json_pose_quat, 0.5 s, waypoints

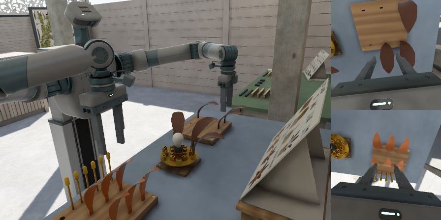R 535 -334 246, 0 0 -100, 0 -100 0, 62. L 626 342 157, -1 0 -100, -2 100 0, 73. Base. Camera 1031 -770 578, -53 77 -34, 83 55 -5
{"right": {"position": [0.535, -0.334, 0.246], "rotation": [0.001, -1.000, -0.002, -0.001], "gripper": 0.062}, "left": {"position": [0.626, 0.342, 0.157], "rotation": [0.003, 0.009, -1.000, 0.001], "gripper": 0.073}, "base": [0.000, 0.000, 0.000]}

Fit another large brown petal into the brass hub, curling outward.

{"left": {"position": [0.629, 0.347, 0.114], "rotation": [-0.001, 0.000, -1.000, 0.000]}}
